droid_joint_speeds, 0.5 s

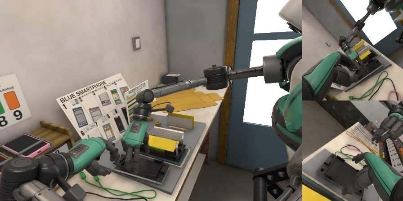R joints 84 4 -83 63 101 -60 -44, 506 155 65, 0 2 -100, -8 100 1, 92, tips 15 -6 125, 23 100 125, 6 100 125, -10 40 66, -21 39 60. L joints 58 57 -38 68 132 -93 -83, 506 290 156, 1 -50 -86, 1 86 -50, 17, tips 15 -31 125, 23 -63 126, 6 -63 126, -10 -40 66, -22 -39 60. Torso joints 258. Base. Camera 198 558 494, 47 -79 -38, -87 -48 -9

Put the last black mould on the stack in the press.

[-0.06, -0.02, -0.01, -0.04, -0.02, 0.04, -0.05, 0.05, 0.000, 0.000, 0.000, 0.000, 0.000, 0.000, 0.000, 0.000, 0.000, 0.000, 0.000, 0.000, 0.000, 0.000, 0.000, 0.00, 0.00, 0.00, 0.00, 0.00, 0.00, 0.00, 0.82, 0.000, 0.000, 0.000, 0.000, 0.000, 0.000, 0.000, 0.000, 0.000, 0.000, 0.000, 0.000, 0.000, 0.000, 0.000, 0.000, 0.000, 0.000, 0.000]
